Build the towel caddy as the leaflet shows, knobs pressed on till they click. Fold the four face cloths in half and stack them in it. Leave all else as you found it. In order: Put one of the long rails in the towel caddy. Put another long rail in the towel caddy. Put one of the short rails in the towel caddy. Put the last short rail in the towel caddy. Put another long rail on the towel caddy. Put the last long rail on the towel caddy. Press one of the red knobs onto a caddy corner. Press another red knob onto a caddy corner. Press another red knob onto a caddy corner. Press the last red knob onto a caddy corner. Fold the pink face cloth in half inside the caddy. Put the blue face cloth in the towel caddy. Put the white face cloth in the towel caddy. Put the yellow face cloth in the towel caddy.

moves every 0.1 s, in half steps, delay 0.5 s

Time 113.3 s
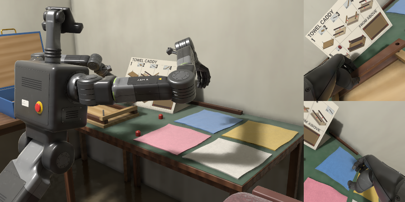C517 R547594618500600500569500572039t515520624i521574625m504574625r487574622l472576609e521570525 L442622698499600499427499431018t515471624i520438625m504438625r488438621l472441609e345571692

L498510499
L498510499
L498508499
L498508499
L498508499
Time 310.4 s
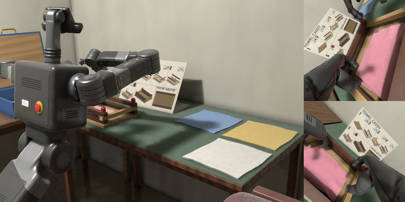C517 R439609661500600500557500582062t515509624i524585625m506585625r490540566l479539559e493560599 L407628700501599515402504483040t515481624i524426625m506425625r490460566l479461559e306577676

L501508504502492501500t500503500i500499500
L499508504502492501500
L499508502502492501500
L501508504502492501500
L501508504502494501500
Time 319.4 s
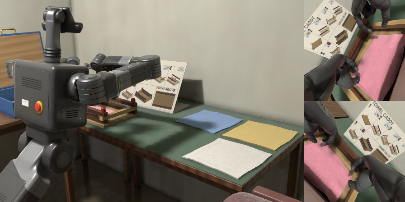C517 R441618664495599491551510586032t515523624i524569625m506569625r490540566l479539559e494566599 L411626697490600501404491474016t515469624i524438625m506438625r490460566l479461560e314577682

R505514504497496503500t500501500i500499500m500499500 L506504500496486505500m500496502r500500502l500500502
R501508503497498501500 L504502499r500500501
hold
L501498498500498500500
hold
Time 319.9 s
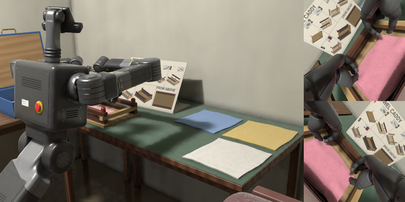C517 R442623666493599487548515587015t515532624i524562625m506562625r490540566l479539559e494569599 L412627698486599495409485461004t516461622i523442624m506442624r490460565l479461558e318578684

hold
hold
R501500498 L501500498
R503504499 L502502501500498500500
R504508501499498502500 L502506501499496502500e505496504
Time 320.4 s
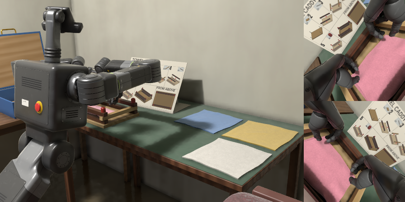C517 R442625667493599485547516587014t515533624i524562625m506561625r490540566l479539559e494570599 L413628698485599492412483457013t515467624i524439625m506439625r490460566l478461559e321578685

R504510501 L504506501499496502500
R502510501497498501500 L504506499499496502500
R502508501 L504506499
R502510501 L503508499500498500500
R502510501 L502506501500498500500
R502510501 L502506501
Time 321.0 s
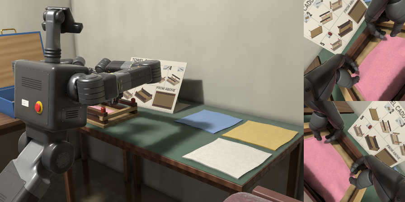C517 R442626667492599485546517587014t515532624i524562625m506561625r490540566l479539559e494571599 L413629698484598492413482455013t515467624i524439625m506439625r490460566l478461559e321578685

R502508501 L502506501
R502508501 L502506501
R502508501 L503506499
R502510501 L501506498
R504510501 L501506498
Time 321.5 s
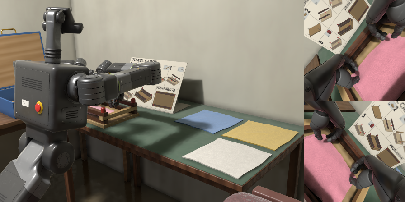C517 R443629668492598484545518587014t515532624i524562625m506561625r490540566l479539559e494573600 L414631699484598491414481453013t515467624i524439625m506439625r490460566l478461559e322579686

R502510501 L502506501
R503510499 L502506501
R503510499 L501506498
R503510499 L501506498
R501508498 L501504498
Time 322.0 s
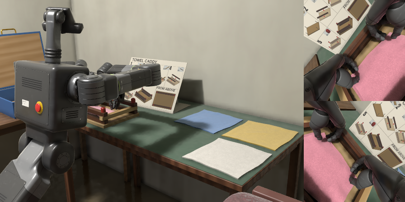C517 R443632669492598484545518587014t515532624i524562625m506561625r490540566l479539559e494574600 L415634699484598491414481453013t515467624i524439625m506439625r490460566l478461559e323579686

L501502498
hold
R501498498
hold
hold
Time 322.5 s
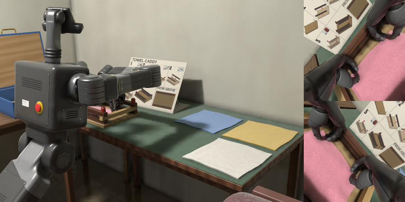C517 R444636669492598484545518587014t515532624i524562625m506561625r490540566l479539559e494576600 L415636700484598491414481453013t515467624i524439625m506439625r490460566l478461559e323580686

R501500498 L501500498
R501504498 L501504498
R499506497 L501506498
L499504496
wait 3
Li500499501
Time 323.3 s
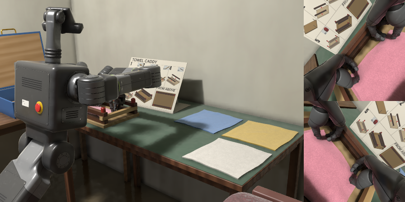C517 R444637670492598484545518587014t515532624i524561625m506561625r490540566l479539559e494577600 L415637700484598491414482453013t515467624i524439625m506439625r490460566l478461559e323581686

Lm500499501
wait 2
R499500496 Lm501498500
R497500495i500501501 L496500494
R496500492m500501500 L492500491i500498500
R494500492 L490500491
R494500492 L492500491
R494500492 L492500491
R494500492 L492500491
R492500491 L492500493m499500501
